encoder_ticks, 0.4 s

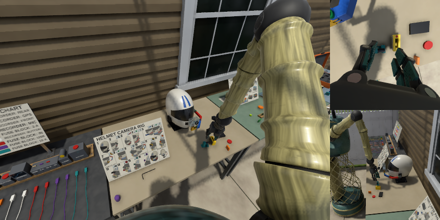R joints 128 23 -16 115 -37 5 -144, 622 -498 944, 24 -5 -97, -44 -90 -6, 48. Torso joints 826. Base. Head -15 40. Camera 133 -24 1685, 74 -19 -64, -26 -97 0
3503,2314,1862,3358,1622,2109,406,48,826,0,0,2048,1880,2504

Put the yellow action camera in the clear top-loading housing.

3505,2482,1974,3230,1476,1807,265,48,825,0,0,2048,1880,2504
